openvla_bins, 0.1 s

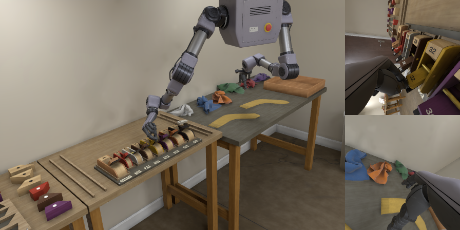R 506 -217 2186, 15 86 49, -6 -48 87, 96, tips 15 -12 123, 26 105 124, 5 106 125, -16 106 122, -40 102 103. L -90 126 1654, 53 82 -20, 72 -31 62, 0, tips 12 -47 122, 20 -47 124, 5 -51 124, -12 -43 56, -28 -40 51. Base. Camera 1698, -6 -92 -39

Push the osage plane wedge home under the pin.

128 128 128 128 128 128 255 128 128 128 128 128 128 128 128 128 128 128 128 128 128 128 128 128 128 128 128 128 0 128 128 128 128 128 128 128 128 128 128 128 128 128 128 128 128 128 128
